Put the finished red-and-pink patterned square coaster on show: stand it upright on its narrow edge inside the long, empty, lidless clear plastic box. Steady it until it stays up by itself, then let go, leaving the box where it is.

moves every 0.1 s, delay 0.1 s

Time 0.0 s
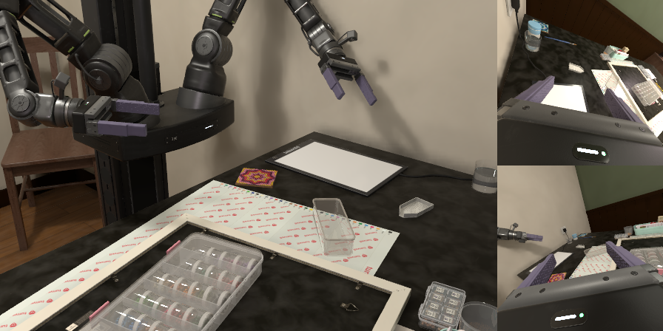C524 R448583496600507494494506400110e353518553 L574592565528550418415472454110e503504659

hold
R504500498500500501500
R512501495500500503500
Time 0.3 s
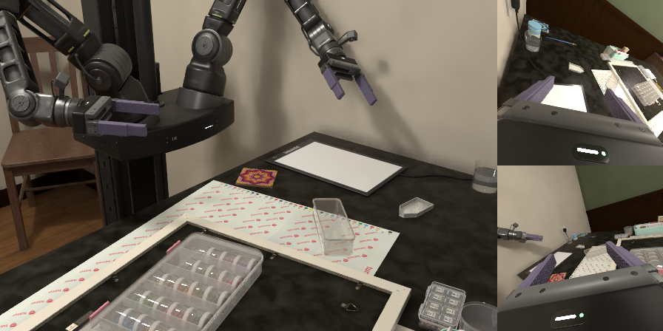C524 R448583496600508494494506400110e353518553 L574592565528550418415472454110e503504659

R523503491501501507500 L500499501
R534505487501501511500
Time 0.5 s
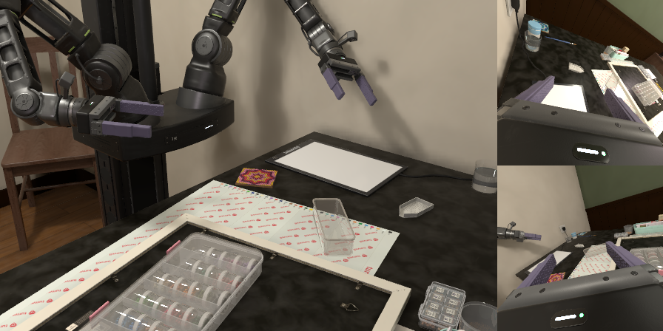C524 R453584494599512494493506400110e356516551 L574592565528550418415472454110e503504659

R542508487501501513500
R546511489501502514500
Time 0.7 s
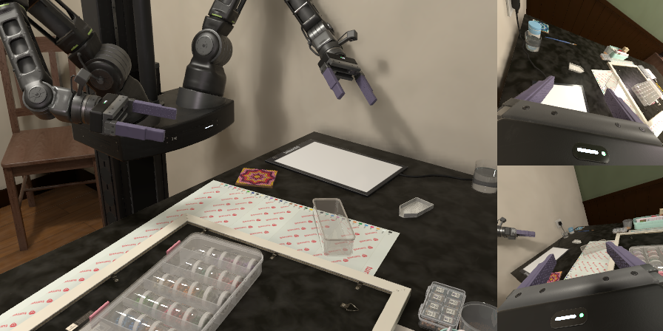C524 R462586491597522494492506401110e362513547 L574592565528550418415472454110e503503659

R548513494501502515500
R548514500500502516500
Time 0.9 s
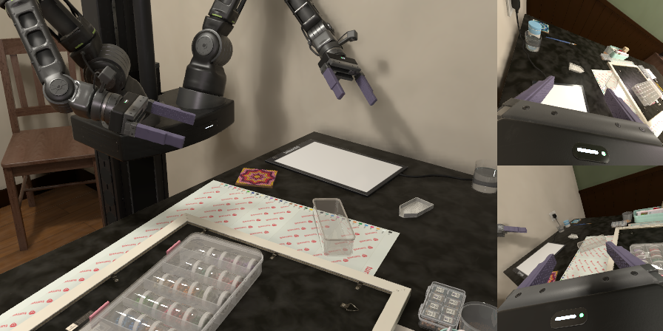C524 R473588489594533493491506401110e371509544 L574592565528550418415472454110e503503659

R546516507500502517500
R544518514501502517500
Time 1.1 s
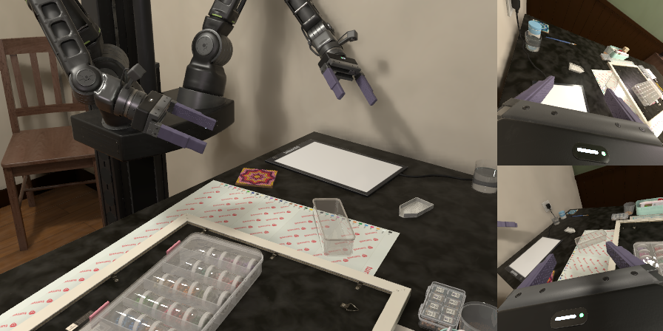C524 R484592490589545492489505401110e382505543 L574592565528550418415472454110e503503659

R540520522501502516500
R536521528501502516500e547488515
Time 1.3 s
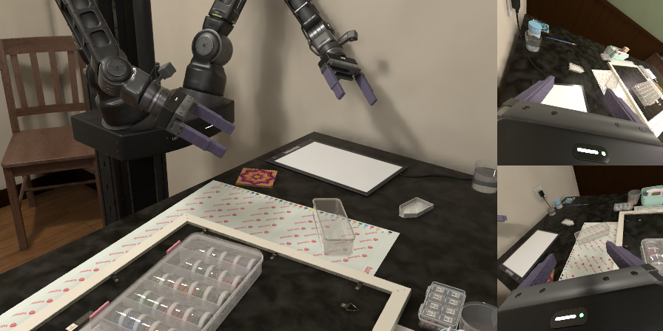C524 R493596495583556492487505401110e393501545 L574592565528550418415472454110e503503659

R529522534501502516500e543490520
R523523539501501516500
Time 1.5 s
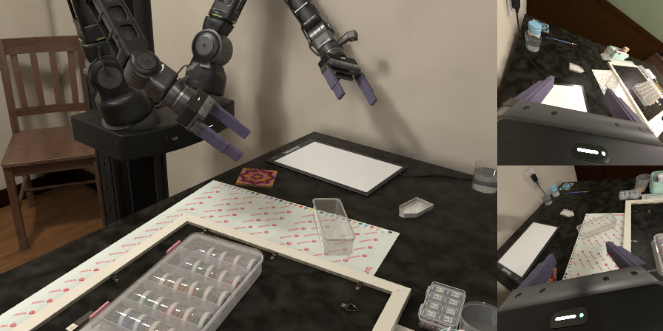C524 R500602502575566492485504401110e404499549 L574592565528550418415472454110e503503659

R515524543501501515500
R509524545501501514500
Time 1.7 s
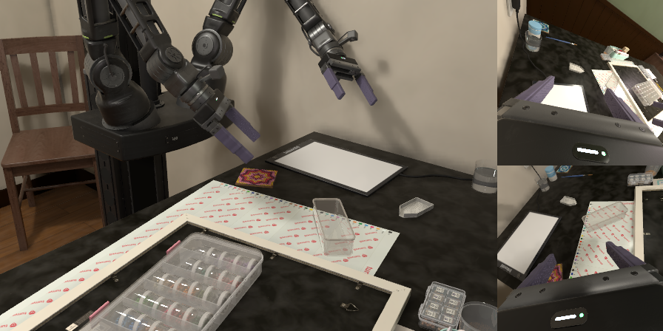C524 R504607512567574492484504401110e411497555 L574592565528550418415472454110e503503659

R502525545501501514500
R497526545501501514500
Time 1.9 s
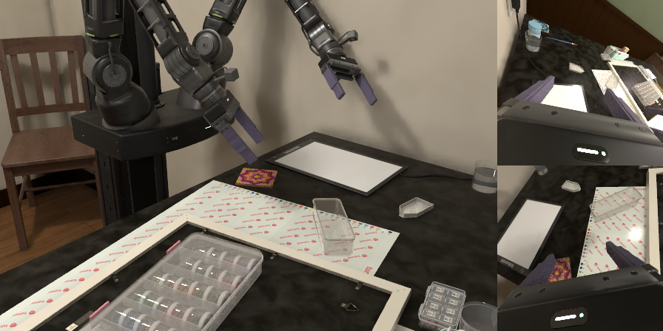C524 R505613522558581492483503401110e418497563 L574592565528550418415472454110e503503659

R493527544501501512500e530505546
R489529543501501511500e526508542
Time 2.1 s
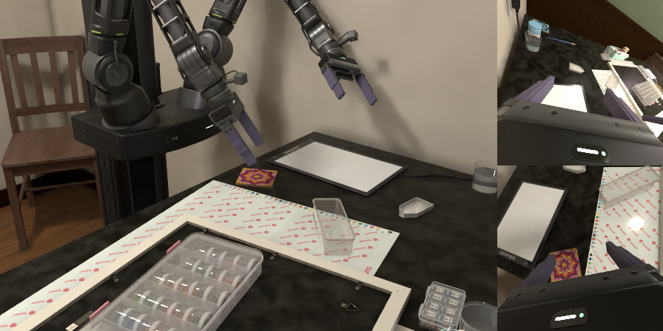C524 R504619531550586492482501402110e425498573 L574592565528550418415472454110e503503659

R489528536501500510500e521509532
R489526528501500508500
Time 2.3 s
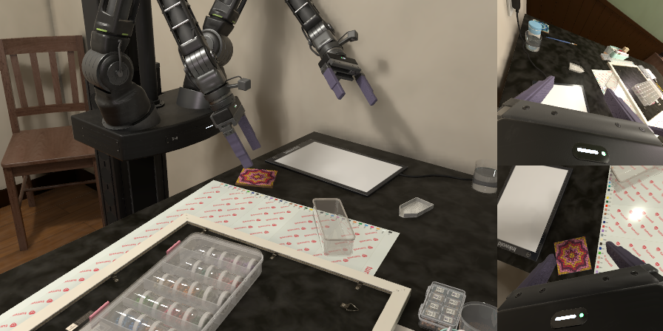C524 R501625540543590492481500402110e430500581 L574592565528550418415472454110e503504659

R492521517501500505500
R496515507500500502500
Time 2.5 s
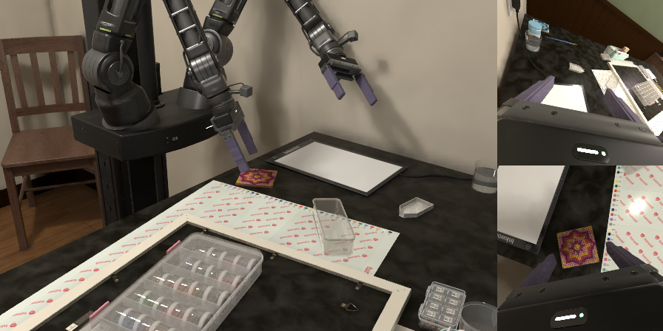C524 R500630544539592492481500402110e433502583 L574592565528550418415472454110e503504659

R498509502
hold
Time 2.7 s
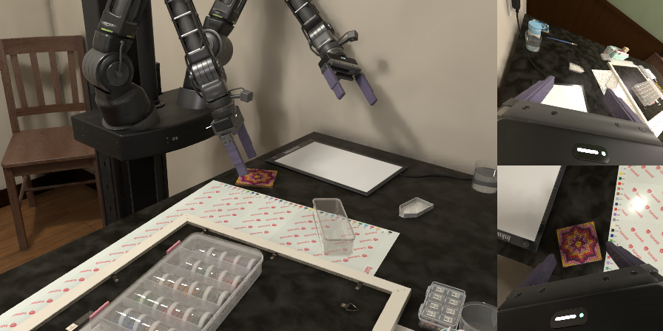C524 R499633544539592492481500402110e434502581 L574592565528550418415472454110e503504659

hold
hold
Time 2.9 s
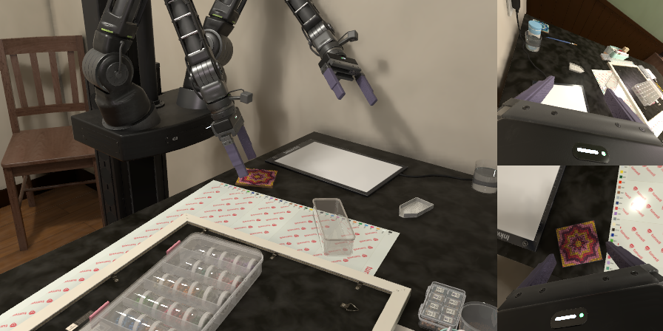C524 R499633544539592492481500402110e434502581 L574592565528550418415472454110e503504659

hold
hold
R498499500
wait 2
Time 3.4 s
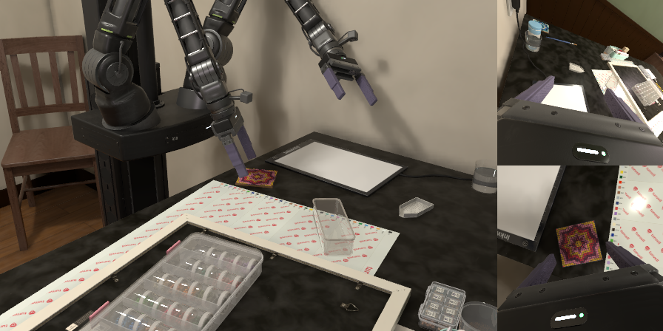C524 R499633544539592492481500402110e434502581 L574592565528550418415472454110e503504659

hold
R499501500
R499503501
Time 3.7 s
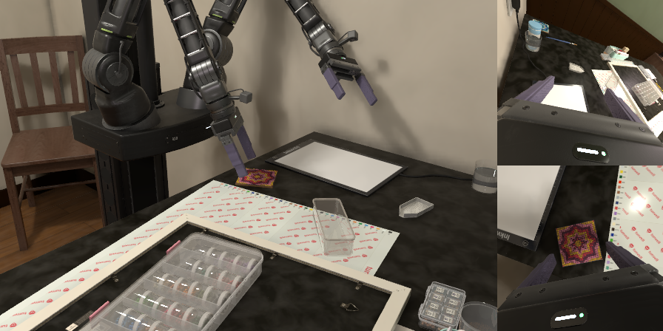C524 R499633544539592492481500402110e434502581 L574592565528550418415472454110e503504659

R499504501500501500500
R499505501
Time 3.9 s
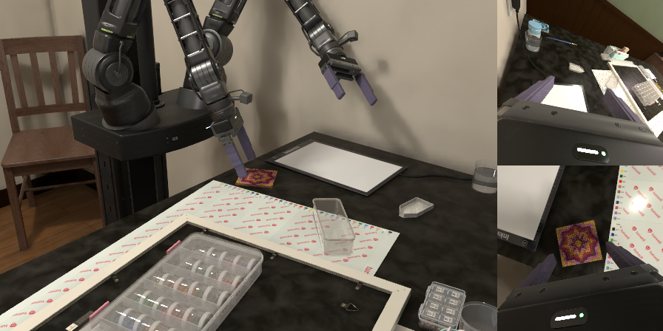C524 R499634545539592492481500402110e435502580 L574592565528550418415472454110e503504659

R500505501
R500505501501501500500
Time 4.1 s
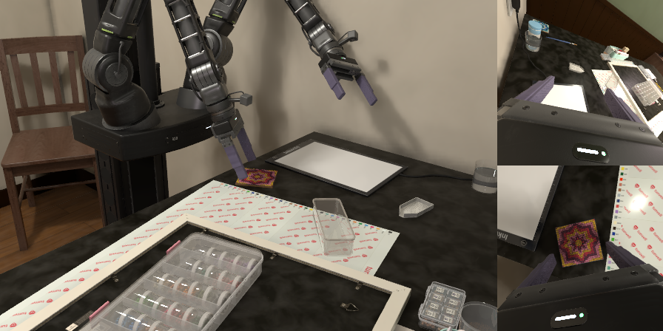C524 R499635545539592492480500402110e436502579 L574592565528550418415472454110e503504659

R499504501
R499504500
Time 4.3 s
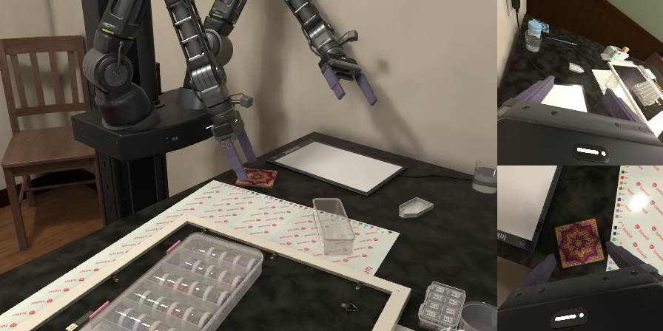C524 R500636545538592492479500402110e437503578 L574592565528550418415472454110e503504659

R499505500
R499505500
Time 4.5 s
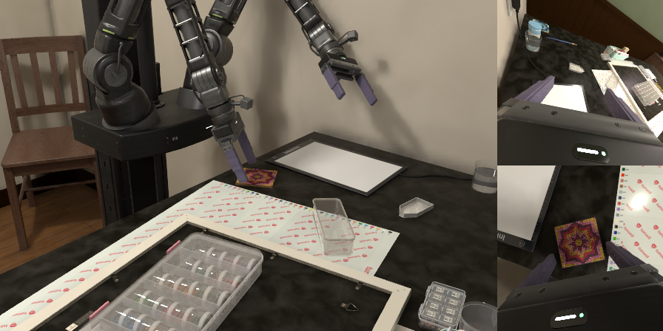C524 R500637545538592492479501402110e438503578 L574592565528550418415472454110e503504659

R499505500
R499504500
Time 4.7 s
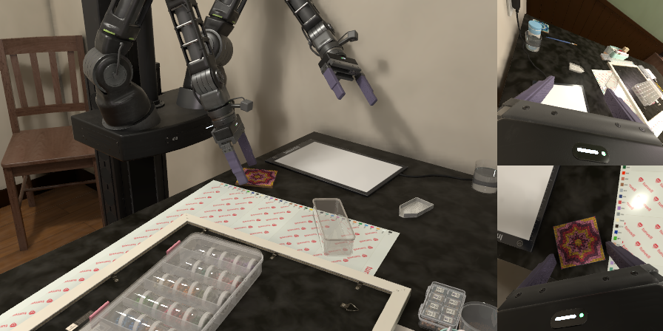C524 R500639545538592492479500402110e439504578 L574592565528550418415472454110e503504659

R499503500
R499503500
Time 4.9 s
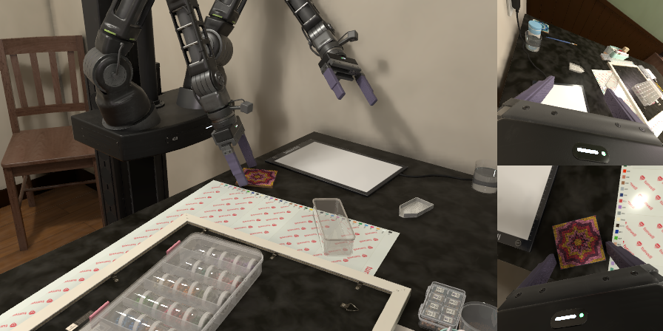C524 R500640545538592492479500402110e440504578 L574592565528550418415472454110e503504659

R499499500
hold
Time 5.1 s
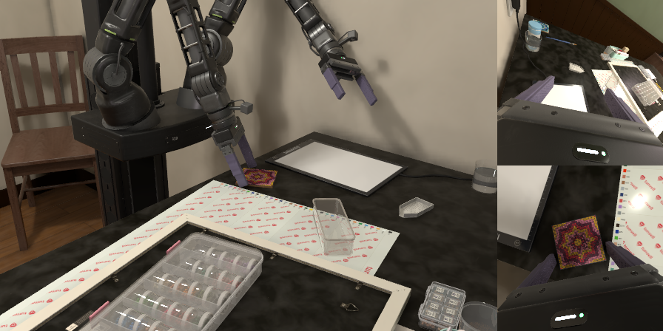C524 R500640545538592492479500402110e440504578 L574592565528550418415472454110e503504659

hold
hold
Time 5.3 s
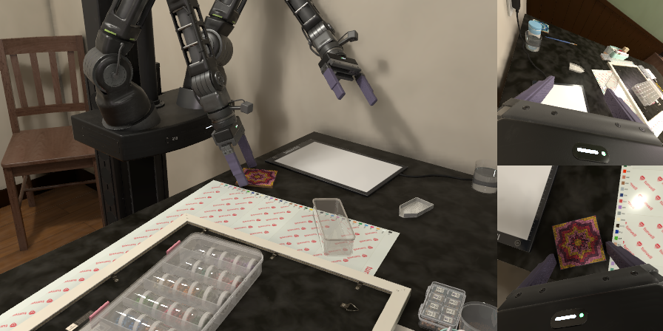C524 R500640545538592492479500402110e440504578 L574592565528550418415472454110e503504659

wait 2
R499500500500500500481
hold
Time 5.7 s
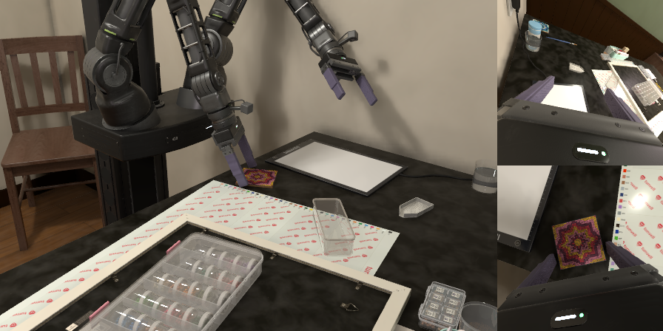C524 R500640545538592492479500402110e440504578 L574592565528550418415472454110e503504659

hold
hold
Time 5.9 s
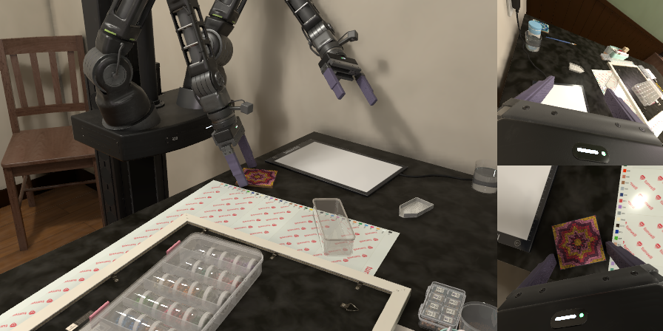C524 R500640545538592492479500402110e440504578 L574592565528550418415472454110e503504659

hold
R499499500
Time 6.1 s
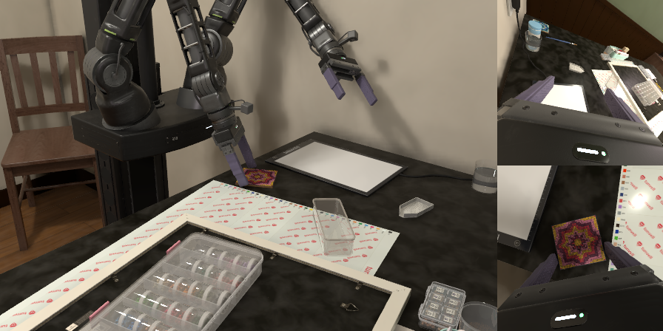C524 R500640545538592492479500402099e440504578 L574592565528550418415472454110e503504659

hold
hold
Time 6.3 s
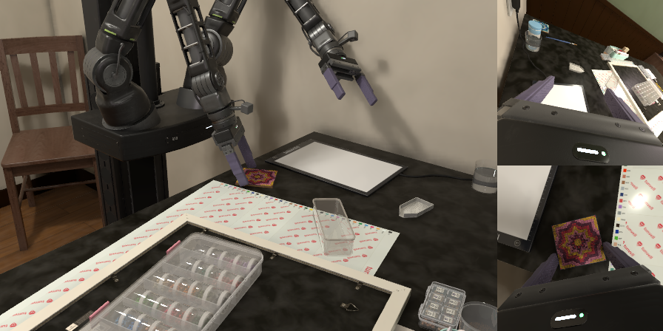C524 R500640545538592492479500402099e440504578 L574592565528550418415472454110e503504659

R499499501500500499490
hold
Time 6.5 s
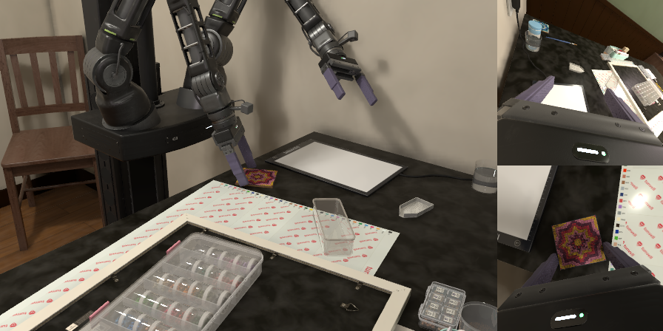C524 R500640545539592492479500402099e440504578 L574592565528550418415472454110e503504659

hold
hold
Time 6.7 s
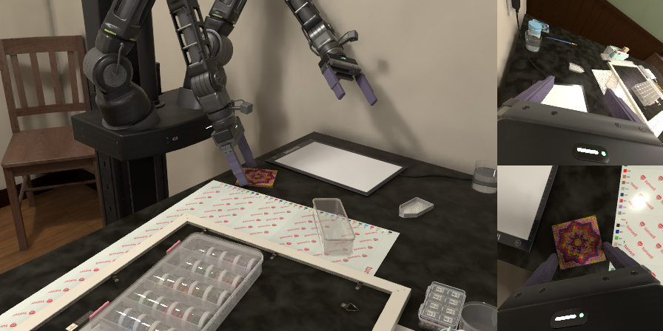C524 R500640545539592492479501402099e440504578 L574592565528550418415472454110e503504659

hold
hold
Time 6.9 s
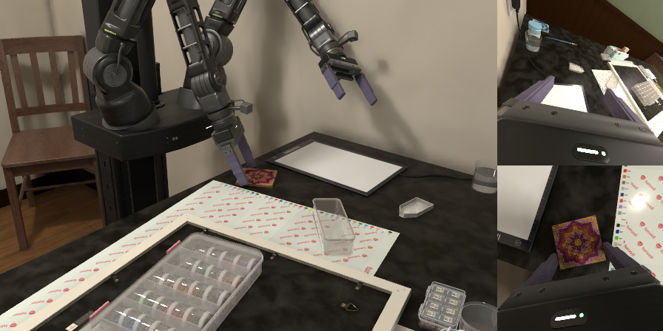C524 R500640545539592492479501402099e440504578 L574592565528550418415472454110e503504659

hold
hold
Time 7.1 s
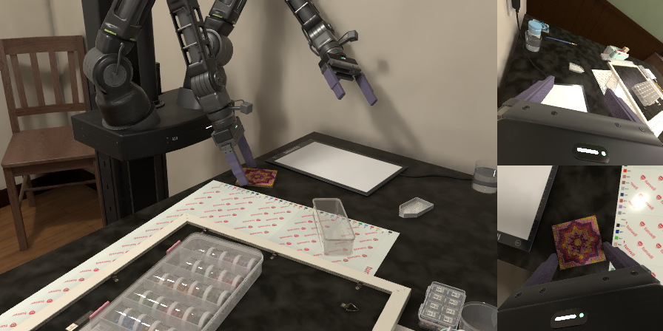C524 R500640545539592492479501402099e440504578 L574592565528550418415472454110e503504659

hold
Re497498490
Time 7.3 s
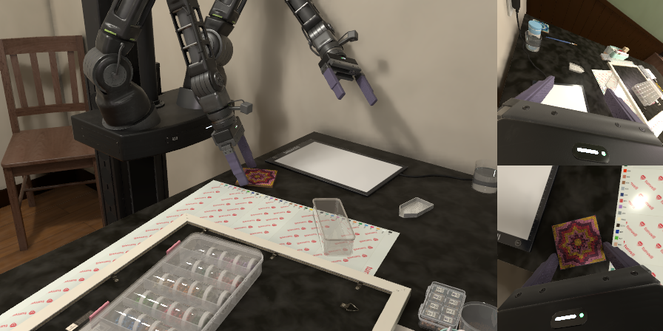C524 R500640545539592492479501402099e440504578 L574592565528550418415472454110e503504659

Re493496477
Re492496472
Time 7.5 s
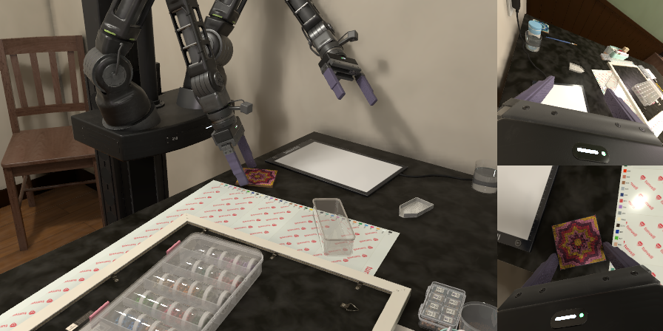C524 R500640545539592492479500402099e439503574 L574592565528550418415472454110e503504659

Re493497475
Re494498480
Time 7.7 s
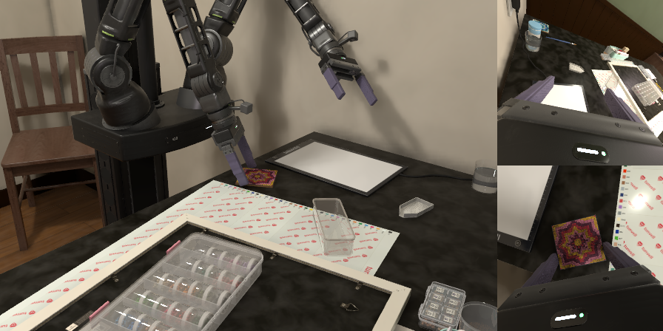C524 R500640545539592492479500402099e437503568 L574592565528550418415472454110e503504659

R498495501
R498488501
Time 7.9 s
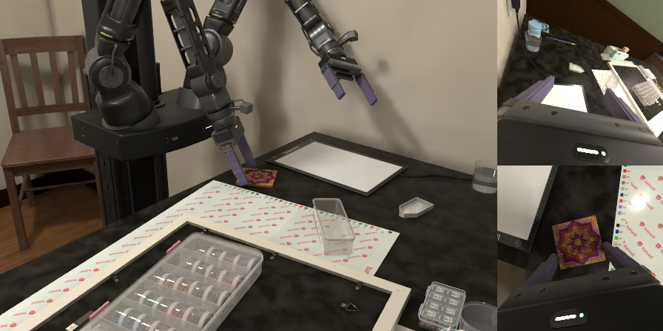C524 R500639545539592492479500402099e435502564 L574592565528550418415472454110e503504659

R500481499502502500500
R502475496505505499500
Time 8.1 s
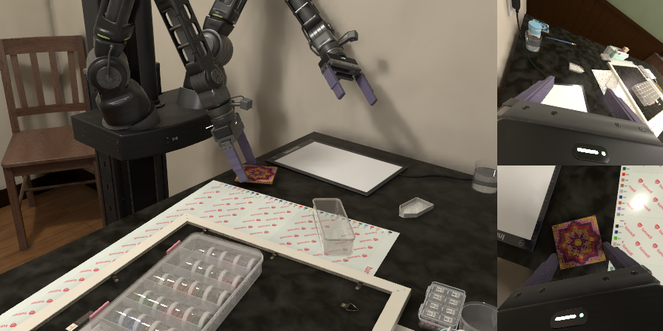C524 R500635545539592492478501402099e428501553 L574592565528550418415472454110e503504659

R501471495508508499500
R502470495513512499500
